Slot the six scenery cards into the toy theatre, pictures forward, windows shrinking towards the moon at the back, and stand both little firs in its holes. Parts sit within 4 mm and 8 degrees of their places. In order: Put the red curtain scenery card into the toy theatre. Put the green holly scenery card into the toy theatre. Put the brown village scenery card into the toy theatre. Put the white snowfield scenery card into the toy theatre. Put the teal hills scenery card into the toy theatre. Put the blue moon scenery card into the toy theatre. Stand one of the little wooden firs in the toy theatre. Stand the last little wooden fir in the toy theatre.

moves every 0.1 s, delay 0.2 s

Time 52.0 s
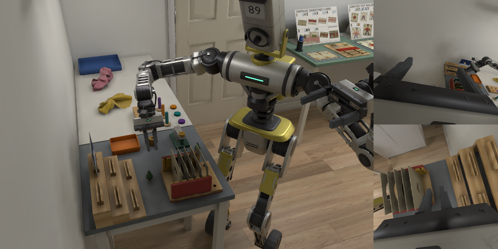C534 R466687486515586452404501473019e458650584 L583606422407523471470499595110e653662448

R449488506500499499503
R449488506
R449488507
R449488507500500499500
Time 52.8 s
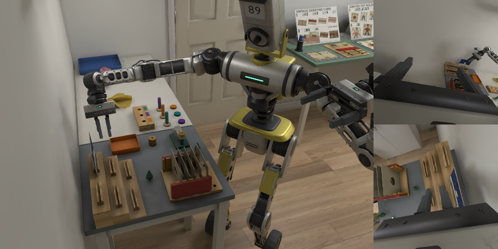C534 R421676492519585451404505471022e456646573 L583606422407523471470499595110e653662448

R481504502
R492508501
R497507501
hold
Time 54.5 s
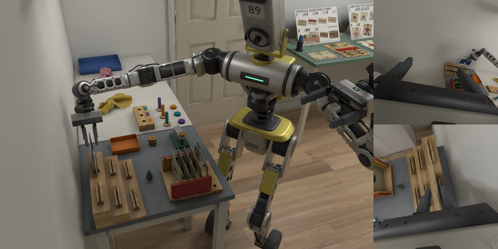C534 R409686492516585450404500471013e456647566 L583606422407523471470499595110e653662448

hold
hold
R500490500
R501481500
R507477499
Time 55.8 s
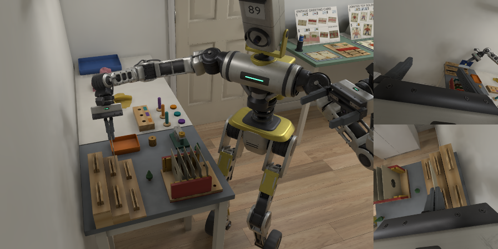C534 R433677489515585450404500472001e456647579 L583606422407523471470499595110e653662448

R552501493
R551501493
R551501493500501499500
R549501492
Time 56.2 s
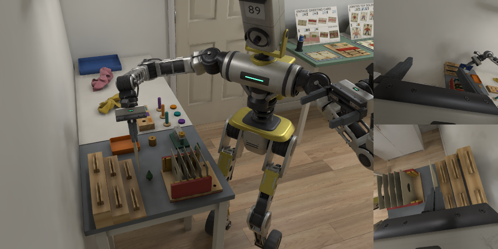C534 R455677486514585450404500472001e457648583 L583606422407523471470499595110e653662448

R546501493
R537503495
R528506496
R516509498500500500500
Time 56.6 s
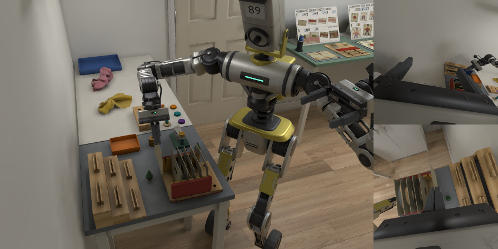C534 R476678483514585450404500473001e457650579 L583606422407523471470499595110e653662448

R506509499
R501505500
R500502500
hold
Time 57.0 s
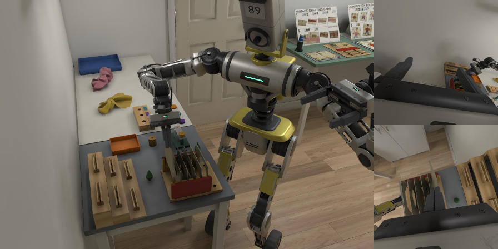C534 R484681482514585449404500473001e458653577 L583606422407523471470499595110e653662448

hold
R500503501
R499506501
R499509501
R499510500
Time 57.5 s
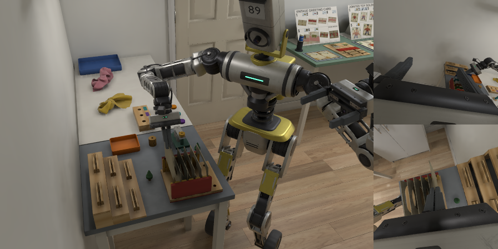C534 R484682482514585449404500473001e458653577 L583606422407523471470499595110e653662448

R500512500
R500515500
R500521500
R500526500
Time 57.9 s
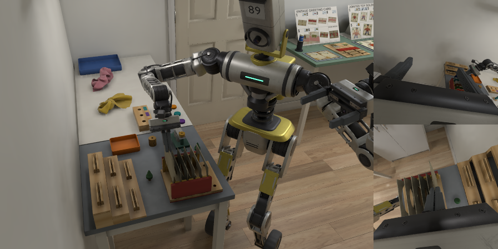C534 R484687482514585450404500473001e458654578 L583606422407523471470499595110e653662448

R500525500
R500522500
R500517500
R500512500499500500515
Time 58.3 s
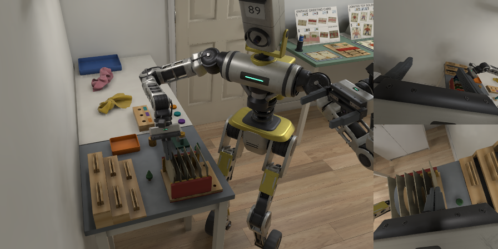C534 R484697482514585450404500473001e459657579 L583606422407523471470499595110e653662448

R500507500
hold
hold
hold
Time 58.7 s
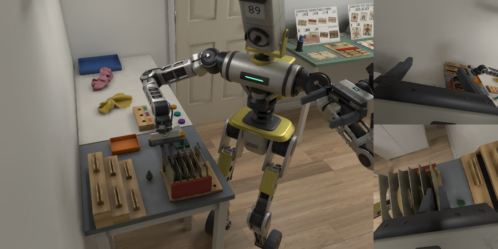C534 R484702482514585449404500473016e460659580 L583606422407523471470499595110e653662448

hold
hold
R500487500e497492499
R499476499500500501526
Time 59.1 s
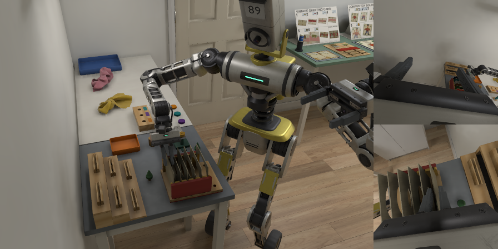C534 R484702482514585449404500473016e460659580 L583606422407523471470499595110e653662448

R494475495498497503500
R487483491497495504509
R476496495497496504500
R469509503498497504500
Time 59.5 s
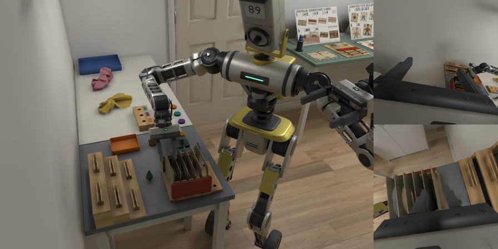C534 R483695481513584448404498472042e459656579 L583606422407523471470499595110e653662448

R467520515500500501500
R470525523503503499500
R475526528504504498500
R481526528504503497500
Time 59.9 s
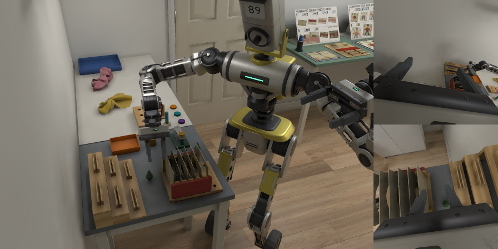C534 R471697482512584447406493468046e459654583 L583606422407523471470499595110e653662448

R487524522504503497500
R492521514503502498500
R496516506
R499512501
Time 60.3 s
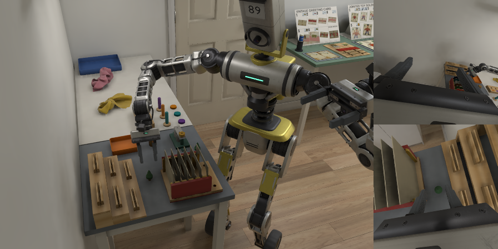C534 R462708493513586451404499473046e460652592 L583606422407523471470499595110e653662448

hold
hold
R500500500
hold
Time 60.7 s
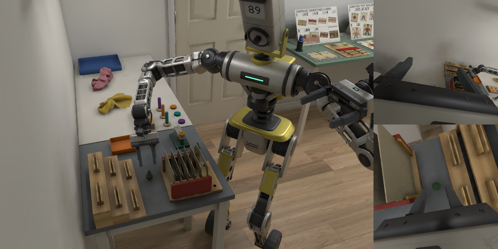C534 R461713495513587452404500473046e461653592 L583606422407523471470499595110e653662448

R500502500
R501510497
R502519494
R502522493
R502520494500501499500
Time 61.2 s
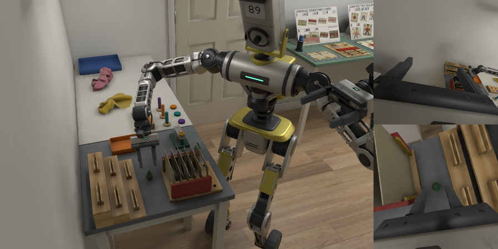C534 R462716494513587452404499473046e461654591 L583606422407523471470499595110e653662448

R502517495
R501514496500500500500
R501508497
hold
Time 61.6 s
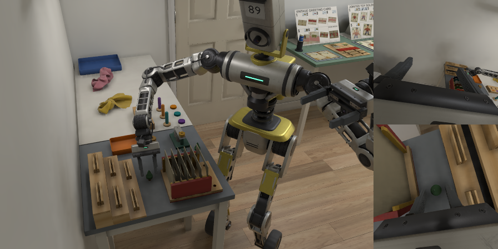C534 R462724491513587452404500474046e462659588 L583606422407523471470499595110e653662448

hold
R500500500500500500470
hold
hold
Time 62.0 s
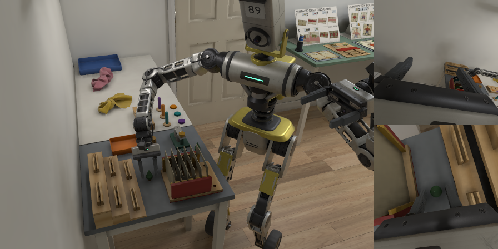C534 R462726491513587452404500474041e462660587 L583606422407523471470499595110e653662448

hold
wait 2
R500484500
R500468500
R499464500
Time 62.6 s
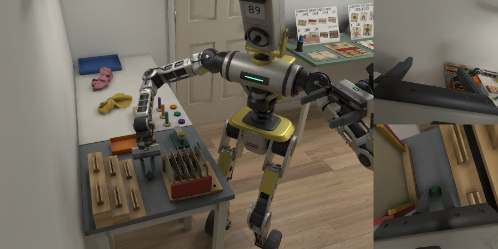C534 R463725491514587452404500473027e462660587 L583606422407523471470499595110e653662448

R500470500
R500482500
hold
R500500500
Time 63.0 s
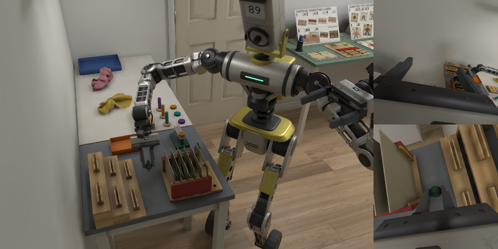C534 R462711491513587452404500474027e460655589 L583606422407523471470499595110e653662448

hold
hold
R500500500 B496500492
B489500477
B481501460
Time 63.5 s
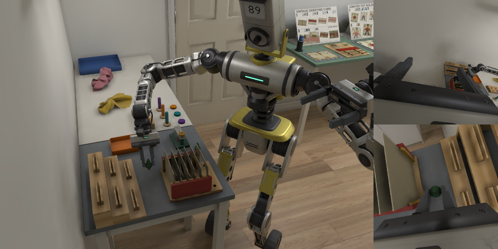C534 R462711491513587452404500474027e460655589 L583606422407523472470499596110e653662448

R500499502 L499499502 B474501446
R500500502 B470502437
B468502432
R500500501 B468502431
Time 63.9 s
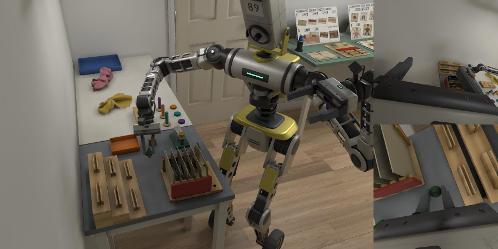C534 R461711514507587451401500486027e470654607 L571607430404523484483499599110e647662447

B469502435
B473501444
R500500499 B479501456
B487501470
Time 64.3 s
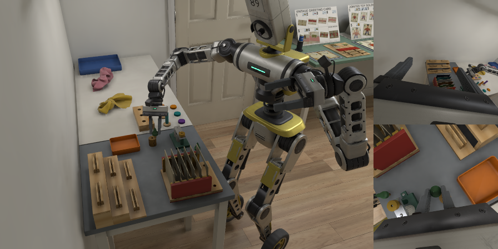C534 R465711550497586450400500506027e493654640 L557606445403523503503499600110e634662446

R499500498 B494500487
R500500497 L501501498
hold
R500500500
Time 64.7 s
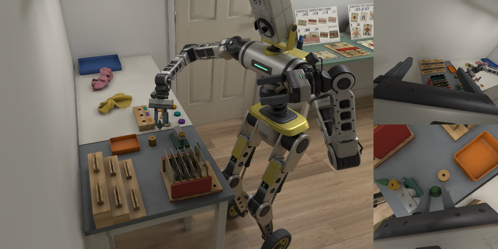C534 R469711562493587450401500514027e506654653 L552606451403523510510499599110e627662447

hold
hold
R502485499
R506470497
R518467491500502500500
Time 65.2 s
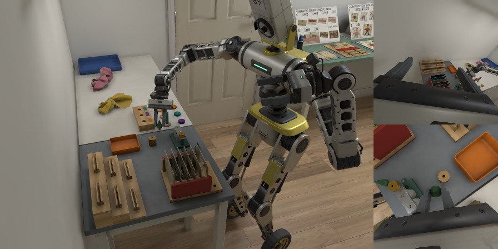C534 R469711561493587450401500513027e505655652 L553607451403523510510499599110e628662447

R532476485500504500500
R541490480500506500500
R546502477500506499500
R547508476500506499500
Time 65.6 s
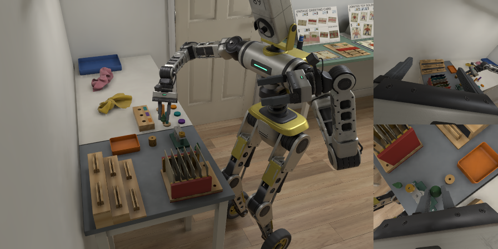C534 R476699558492587451401500517027e505652653 L553607451403523510510499599110e628662447

R546509476500506500500
R545509475500506500500
R543509472500506500500
R540510467500507499500
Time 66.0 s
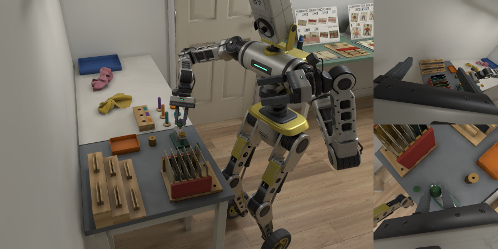C534 R496701548487587452403500525027e503659646 L553607451403523510510499599110e628662447

R537510463500507500500
R532510459500507500500
R527509456500507500500
R521509453500507500500
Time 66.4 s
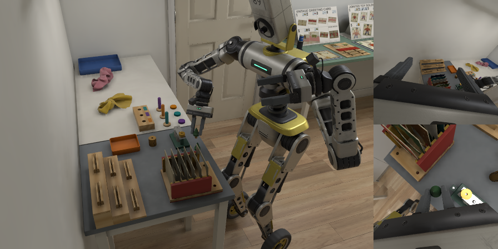C534 R513705534483587453406500535027e503674627 L553607451403523510510499599110e628662447

R517509451499506500500
R513509450499506500500e511504447
R510509449500506500500e506493448
R507509448500506500500e504484449
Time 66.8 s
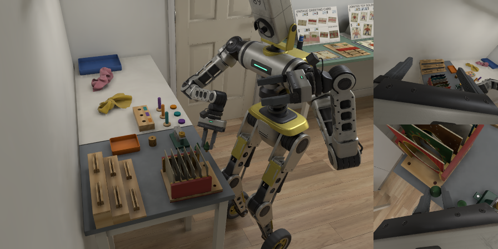C534 R523709514478587455410500544027e508683602 L553607451403523510510499599110e628662447

R507509449499505499500e503478451
R506508454499505499500e504475455
R505507461500504500500e506477462
R503509472500503500500e508486474
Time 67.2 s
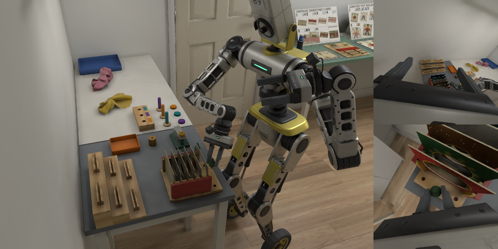C534 R527713492474587458415500552027e510677579 L553607451403523510510499599110e628662447

R502511483e505492485
R500510492499501499500e500494494
R499508498e498496498
R499506501e499498500
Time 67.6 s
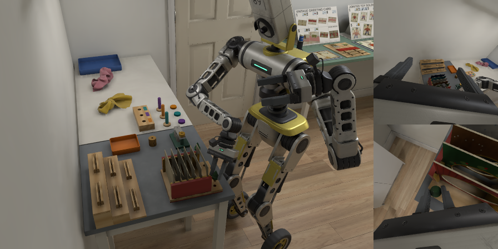C534 R529717479472587459417500556027e513671567 L553607451403523510510499599110e628662447

R500504501
R500503500
hold
hold
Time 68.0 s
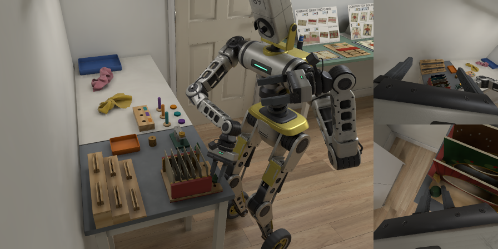C534 R528720479472587459418501557027e513669566 L553606451403523510510499599110e628662447

hold
R500501500
R499503499499500500500
R499505499
R500506500499500500500
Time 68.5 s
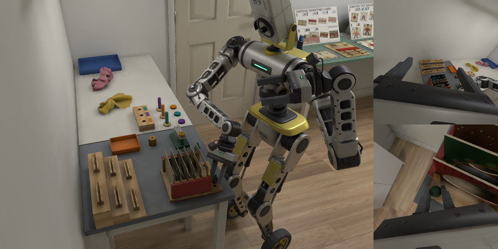C534 R528721478472587459418501557027e513670566 L553607451403523510510499599110e628662447

R500506500
R500506500
R500506500
R500505500
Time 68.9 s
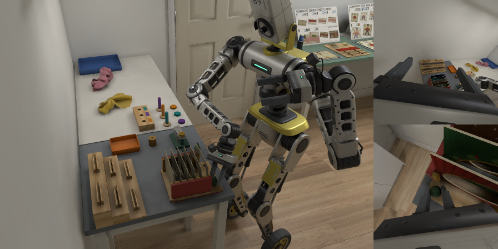C534 R528723478472586458418501557027e513671567 L553606451403523510510499599110e628662447

R500504500
hold
hold
R500501500500500499511
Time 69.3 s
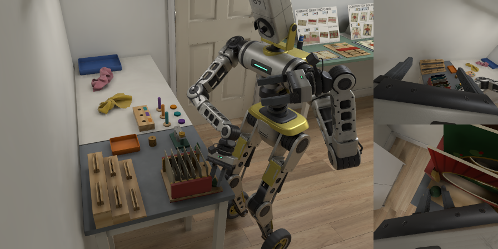C534 R528725478472586457418501557027e514672567 L553606451403523510510499599110e628662447

R501498501
R503485504500500500500
R504472509500500500507
R504473523501500497500
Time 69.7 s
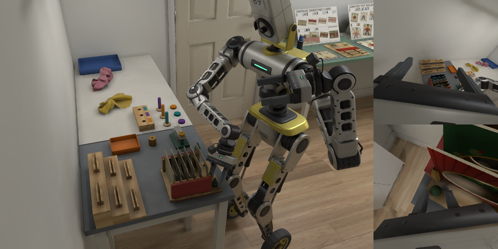C534 R529724479473586458418502557038e514672567 L553607451403523510510499599110e628663447

R503482537501501493500
R497490546501502493500
R493495551501503494500
R488497553502504496500
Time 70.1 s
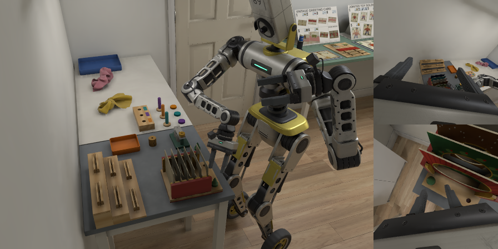C534 R530714490477588458418506557045e507670574 L553607451403523510510499599110e628663447

R485498553502505498500
R484497552502505500500
R484497552503506501500
R484497551504506502500e491491541
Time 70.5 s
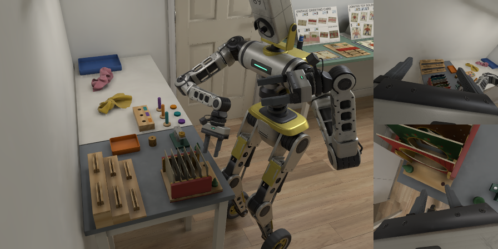C534 R525712513479590461422509562045e500671593 L553607451403523510510499599110e628663447

R485497548504505503500e493489538
R487499541504504504500
R490502531504504503500
R493506518
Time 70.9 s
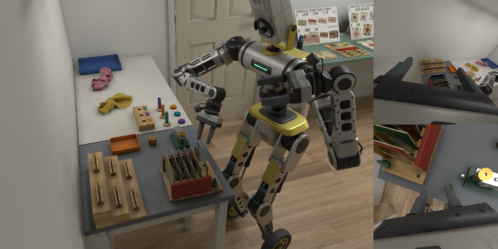C534 R518710533473590467427503568045e496668611 L553607451403523510510499599110e628663447

R496509506
R498507501
R500503500
hold
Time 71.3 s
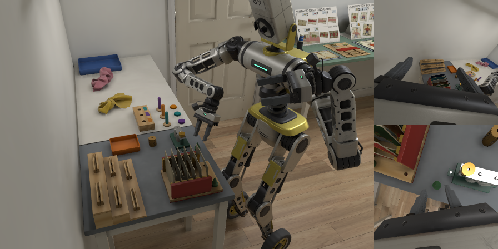C534 R516713540471591470429500570045e496666619 L553606451403523510510499599110e628662447

hold
R498511498
R496521496
R496523496
R496519496
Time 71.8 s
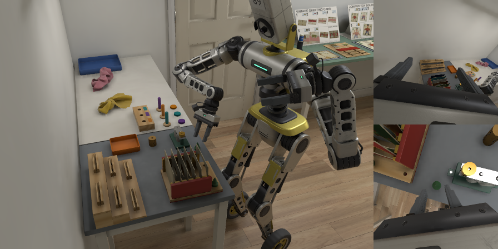C534 R515715540470591470429500570045e496667619 L553606451403523510510499599110e628662447

R496517496
R497515497
R499508499
R500502500
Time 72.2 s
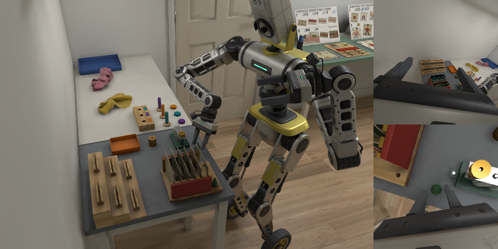C534 R514724538471591470429500570045e498670619 L553607451403523510510499599110e628662447

R500500500
R500500500500500500472
hold
R500500500
